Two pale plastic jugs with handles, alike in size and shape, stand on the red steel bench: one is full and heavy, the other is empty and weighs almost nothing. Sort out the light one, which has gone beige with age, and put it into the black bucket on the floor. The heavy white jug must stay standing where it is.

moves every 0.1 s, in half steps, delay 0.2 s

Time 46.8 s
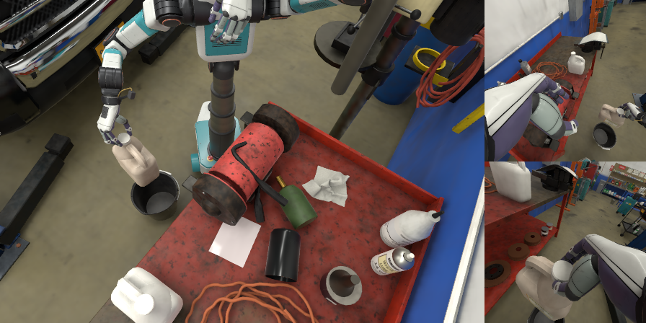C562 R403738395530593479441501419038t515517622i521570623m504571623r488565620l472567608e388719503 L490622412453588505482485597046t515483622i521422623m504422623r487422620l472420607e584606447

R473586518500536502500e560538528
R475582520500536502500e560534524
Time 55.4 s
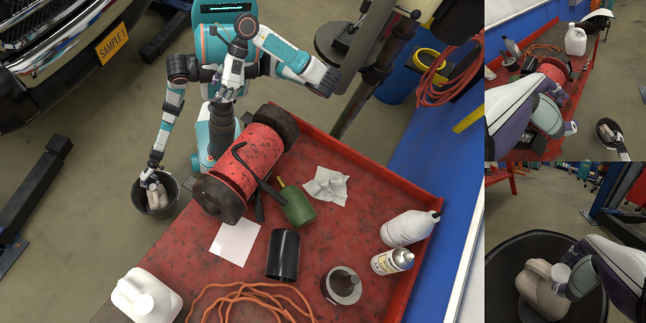C562 R392905421521591465413500450043t515515622i521572623m504572623r488567620l472568608e431801496 L490682412453588506482484597046t515483622i521422623m504422623r487422620l472420607e580676425

R526416530i500511500m500510500r500514500l501511498
R531422538t500498500r500512500l500512498
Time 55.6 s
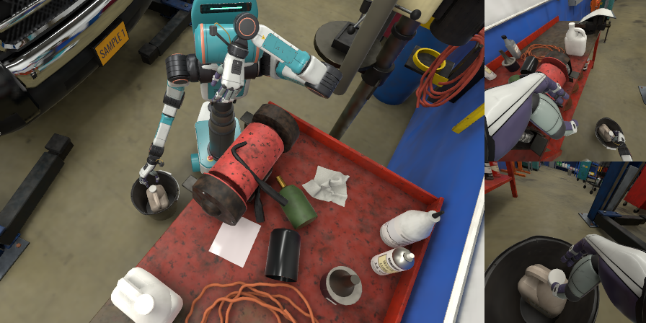C562 R394896423521591465413501450050t515511622i521577623m504577623r488571620l472573608e431797507 L490682412453588506482484597046t515483622i521422623m504422623r487422620l472420607e580676425

R533432542t500501500r500509500
R533442542t500502500r500504500l499505499
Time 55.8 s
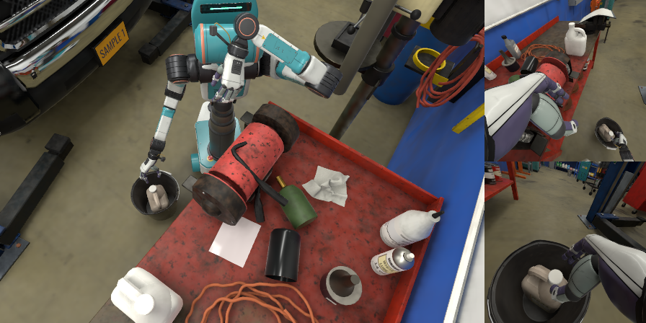C562 R397887428521591465413501450059t515509622i521583623m504582623r488580620l473580607e433793516 L490682412453588506482484597046t515483622i521422623m504422623r487422620l472420607e580676425

R529454536t500502500
R520466529
